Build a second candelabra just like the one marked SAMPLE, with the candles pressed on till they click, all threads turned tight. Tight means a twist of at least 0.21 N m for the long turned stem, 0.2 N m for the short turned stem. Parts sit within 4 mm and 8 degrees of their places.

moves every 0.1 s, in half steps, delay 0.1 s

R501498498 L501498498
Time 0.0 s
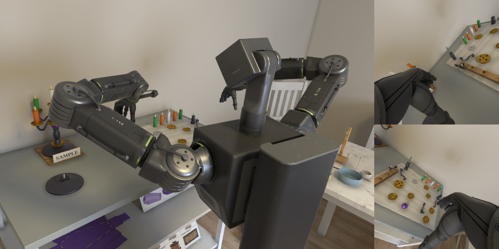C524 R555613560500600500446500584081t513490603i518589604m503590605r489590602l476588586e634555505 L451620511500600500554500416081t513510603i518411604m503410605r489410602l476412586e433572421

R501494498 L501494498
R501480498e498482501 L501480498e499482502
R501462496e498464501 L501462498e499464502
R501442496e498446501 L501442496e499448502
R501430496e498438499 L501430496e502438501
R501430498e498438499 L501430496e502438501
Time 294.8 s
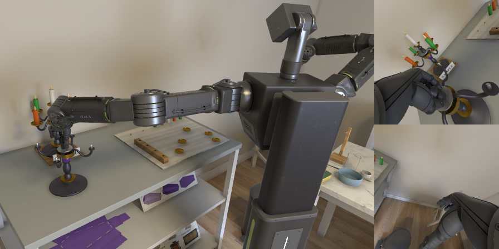C524 R638592621500600500475500597081t513490603i518589604m503590605r489590602l476588586e695534544 L399637484500600500552500414017t513475604i520447605m505445605r491464547l481465543e479579442

hold
hold
hold
hold
L502506499499522498500
L502506499499538498500
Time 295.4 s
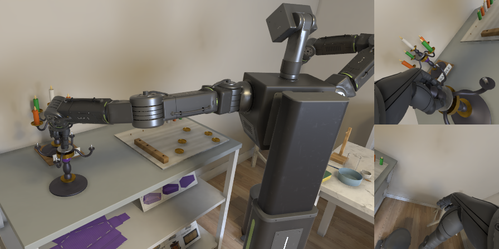C524 R638592621500600500475500597081t513490603i518589604m503590605r489590602l476588586e695534544 L399637484499600501545501411017t513475604i520447605m505445605r491464547l481465543e478581444

L502506499499538498500t496468484
L501506498500526500500
hold
hold
hold
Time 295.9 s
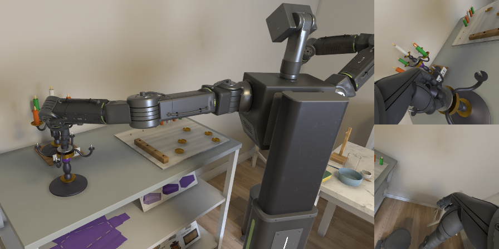C524 R638592621500600500475500597081t513490603i518589604m503590605r489590602l476588586e695534544 L399638484500600501530501405017t513475604i520447605m505445605r491464547l481465543e475583448

hold
L501506498499516498500t494468484
L501506498499528498500
L502506499498528499500
L502506499500520500500
hold
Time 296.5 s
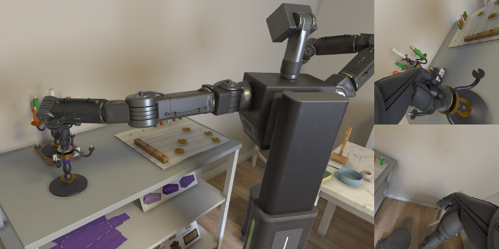C524 R638592621500600500475500597081t513490603i518589604m503590605r489590602l476588586e695534544 L399638484500600500521500402017t513475604i520447605m504445605r491464547l481465543e473584451

hold
hold
hold
L501506498499516498500
L501506498499526498500
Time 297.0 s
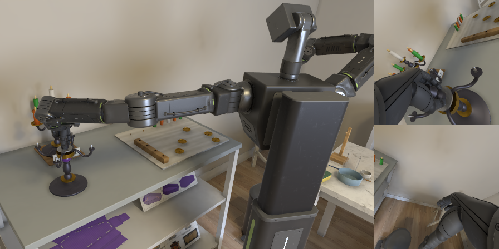C524 R638592621500600500475500597081t513490603i518589604m503590605r489590602l476588586e695534544 L399638484500600500517500402017t514475604i520447605m504445605r491464547l481465543e473584452

L501506498500526500500
L501506498500518500500
hold
hold
hold
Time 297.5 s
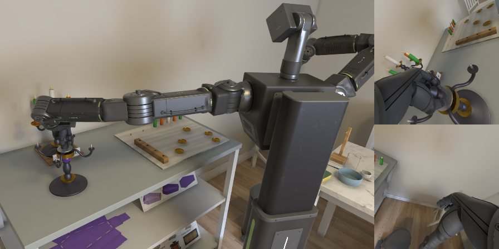C524 R638592621500600500475500597081t513490603i518589604m503590605r489590602l476588586e695534544 L399638484500600501507501400017t514475604i520446605m504445605r491464547l481465543e470585456

hold
L502502499499498498500t495483494i499510497m500508497
L502498499499492498500t500499500i500501500m500501500
L501496498t500501500i500499500m500499500
L501494498500494500500t499502500i500498500m500498500
L502492499t499502500i500498500m500498500
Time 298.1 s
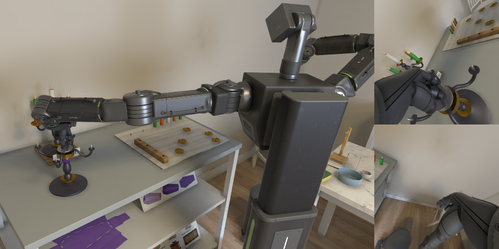C524 R638592621500600500475500597081t513490603i518589604m503590605r489590602l476588586e695534544 L399637484501600500509500400020t516477604i520445606m504444605r491464547l481465543e471584455

L504490499500492500500t499502500i499498500m500498500
L502492499500458500500t498508500i499492500m500492500r500502502l501502502
L502494499500416500500t498511500i500489500m501489500r501502503l500501502
L503496497499382502500i500491500m501492500r500501506l500502504
L504492499501368502500t499505500r500501505e556408432
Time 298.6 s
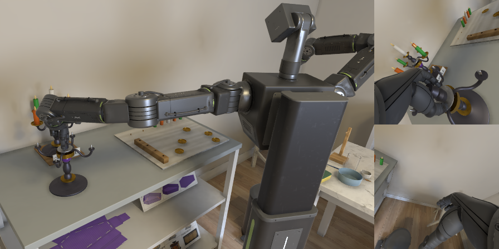C524 R638592621500600500475500597081t513490603i518589604m503590605r489590602l476588586e695534544 L399637484501600498535498406039t513486604i520435606m505434605r492466550l482466545e474583449

L506490502503372505500l500500502e536376474
L505492503503380505500r500500502l501500501e512354526
L504494507505402505500r500500502l501500501e496362559
L504492507505436503500
L507480514504470501500t500504500i500496500m500495500l500500501
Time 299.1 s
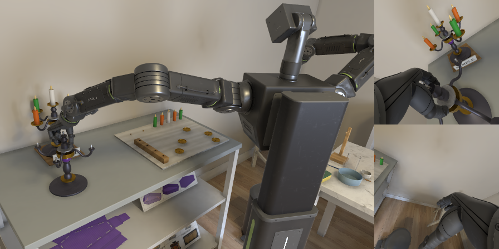C524 R638592621500600500475500597081t513490603i518589604m503590605r489590602l476588586e695534544 L399636483500600498590499456045t513489604i520432606m505432605r491466555l482467548e481561444

L509452529502496499500t500506500i500494500m500494500l500500501
L516426550502512501500l500500501
L526406571502520501500l500500501
L540400590500526500500
L553404601500530500500
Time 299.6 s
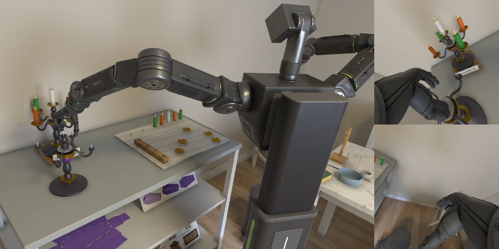C524 R638592621500600500475500597081t513490603i518589604m503590605r489590602l476588586e695534544 L401625492500600500592500461056t513495604i520426606m505427605r491466556l482467549e482552448

L568418610500534500500
L580434611500536500500
L590450611501538498500e508476508
L598468612502538499500
L605482611502540499500
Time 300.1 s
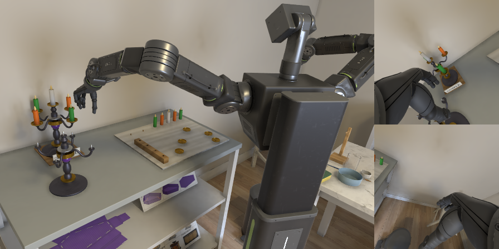C524 R638592621500600500475500597081t513490603i518589604m503590605r489590602l476588586e695534544 L413611511499600499583500444056t513495604i520426606m505427605r491466556l482467550e485546449

L609498608502540499500
L613510603501540498500
L616522600501542498500
L619532595501542498500
L621540591502542499500
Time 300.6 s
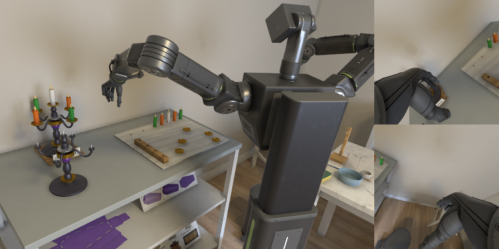C524 R638592621500600500475500597081t513490603i518589604m503590605r489590602l476588586e695534544 L436611534500600499563500422056t513495604i520426606m505427605r491466556l482467550e484544452

L621548589502542499500
L620554584502542499500
L619560580501542498500
L618566576501542498500
L617570571501542498500
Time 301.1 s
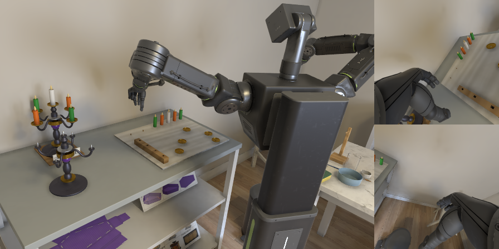C524 R638592621500600500475500597081t513490603i518589604m503590605r489590602l476588586e695534544 L459621551500600499539500408056t513495604i520426606m505427605r491466556l482467550e477548459

L617576567502542499500
L616580562502542499500
L615586556502540499500
L613590551502538499500
L612594545502538499500
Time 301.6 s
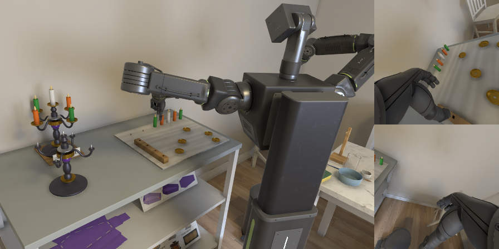C524 R638592621500600500475500597081t513490603i518589604m503590605r489590602l476588586e695534544 L481637564500600499512499401056t513495604i520426606m505427605r491466556l482467550e467566471

L608600536500536500500
L603608526500534500500
L593614509500532500500
L576616487502530501500
L553608465502528501500
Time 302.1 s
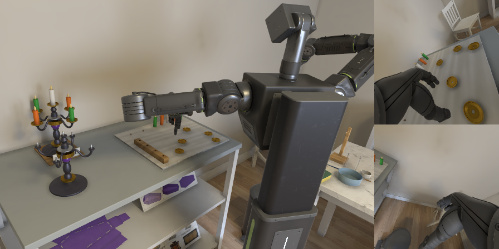C524 R638592621500600500475500597081t513490603i518589604m503590605r489590602l476588586e695534544 L501657570500600499488499401056t513495604i520426606m505427605r491466556l482467550e464595481

L525592445502524501500
L504568439500520500500
L496540453
hold
hold
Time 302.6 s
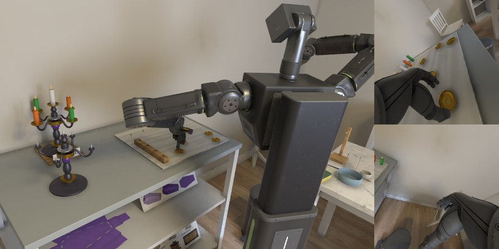C524 R638592621500600500475500597081t513490603i518589604m503590605r489590602l476588586e695534544 L505672561500600500474500403056t513495604i520426606m505427605r491466556l482467550e465599479

L499500496
hold
hold
L501512498
L501524498
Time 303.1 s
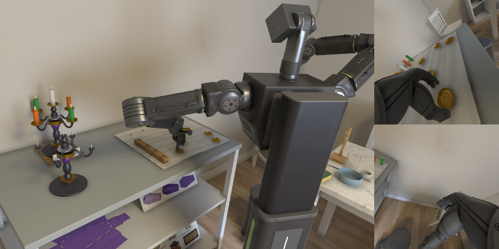C524 R638592621500600500475500597081t513490603i518589604m503590605r489590602l476588586e695534544 L505673561500600500474500404056t513495604i520426606m505427605r491466556l482467550e465598478

L501528498
L501524498t500496500i500501500m500503500
L501516498t500493500i500504500m500505500
L501510498m500505500
Lt500495500i500503500m500505500
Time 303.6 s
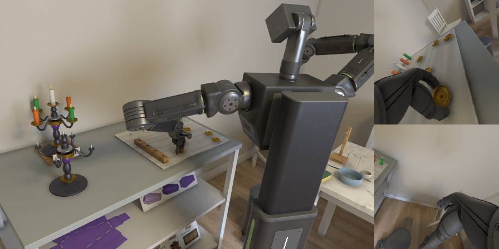C524 R638592621500600500475500597081t513490603i518589604m503590605r489590602l476588586e695534544 L505677561500600500474500404051t513492604i520428606m505429605r491466556l482467550e466601479

Lt500496500i500504500m500505500
L501500498t500496500i500504500m500505500
Lt500501500i500504500m501500500
Li500505500
Li500505500m500499500
Li500502500
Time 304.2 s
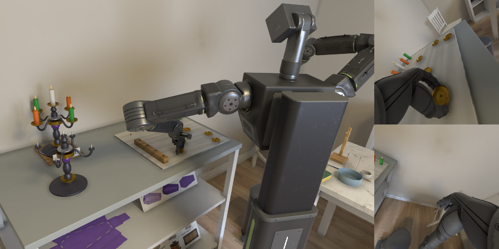C524 R638592621500600500475500597081t513490603i518589604m503590605r489590602l476588586e695534544 L504678561500600500474500403043t513488604i520433606m505434605r491466556l482467550e466601479

Lt500494500m500503500
Lt501489499i500503499m500505499r500500498l501500499
L501498498t501486499i499505499m500506499l501500498
L501492498i499506499r500500497
L499482496t501488498i499508499m500507498l501500498
L492464475495502497500t500492499i500506499m500505499r500500498l500500498
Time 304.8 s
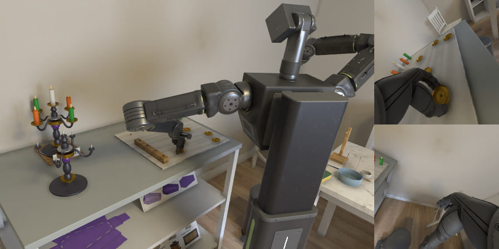C524 R638592621500600500475500597081t513490603i518589604m503590605r489590602l476588586e695534544 L504678560500600500474500403040t513487605i520434605m505435605r492466554l482467548e466601479

L484446450489504493500r500500498
L473428422482504489500r500500498l500500498
L464418403478504488500t501490499r500500498
L457416397478504488500t501489498r500500498l500499498
L455418397480502488500t501487498i499507499m500506499r500499498e530306489
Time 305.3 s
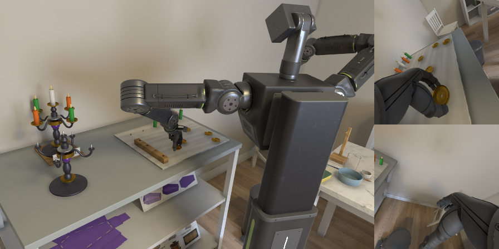C524 R638592621500600500475500597081t513490603i518589604m503590605r489590602l476588586e695534544 L500666549505599491471493405040t512487605i520435605m505435605r492467550l482467545e464583476

L447420399482498491500e545338473
L437422396483496493500r500499498l500499499e555380434
L429424394485492494500
L424426390488492492500r500499499
L420430389490490491500
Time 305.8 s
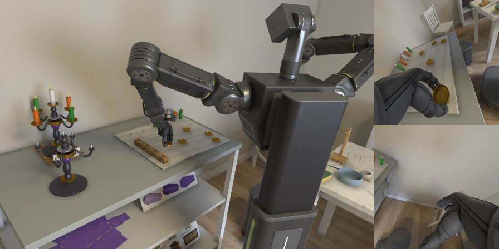C524 R638592621500600500475500597081t513490603i518589604m503590605r489590602l476588586e695534544 L490653530509598480472483406039t512487604i520435605m505435605r492466548l482465543e472552467

L416434390491488494500
L411440391493484496500
L405446393494482498500
L398452394496480501500
L394456395498480501500e542500453
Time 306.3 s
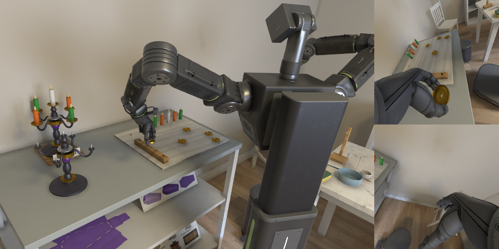C524 R638592621500600500475500597081t513490603i518589604m503590605r489590602l476588586e695534544 L473640510514596476480479404039t512487604i520435605m505435605r492465548l482465543e485547447

L389462397501478504500e533504463
L384466400502476507500e523516467
L381472404504474509500e514536464
L379476405506472510500
L376482408507470512500
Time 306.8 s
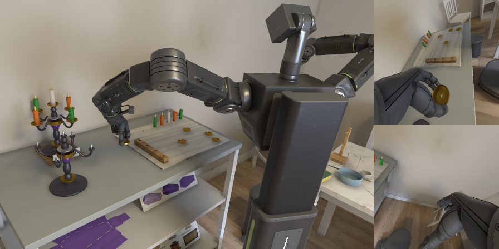C524 R638592621500600500475500597081t513490603i518589604m503590605r489590602l476588586e695534544 L449633489515597480497480402039t512487604i520435605m505435605r492465548l482465543e492550438

L373486410509468513500e488558482
L372492414508466515500e480566488
L371494417510466517500e474570495
L371500419512466518500e468578504
L368502423514464518500t502487498r500499499e460578518
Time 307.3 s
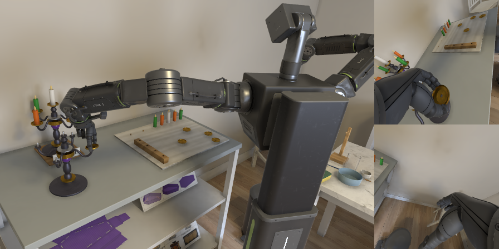C524 R638592621500600500475500597081t513490603i518589604m503590605r489590602l476588586e695534544 L424630473510599489519487403039t512487604i520435605m505435605r492465548l482465543e489561435

L376504429514466518500
L390504439512468518500
L420504458507478514500
L453502475504486509500
hold
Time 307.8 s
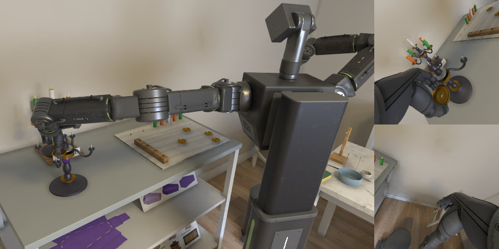C524 R638592621500600500475500597081t513490603i518589604m503590605r489590602l476588586e695534544 L402631461502600499539498408039t513487604i520435605m505436605r492464547l482465543e481574440

Lt501488498
Lt501491499i499505500m500504499
hold
L502498501
Lt500491499
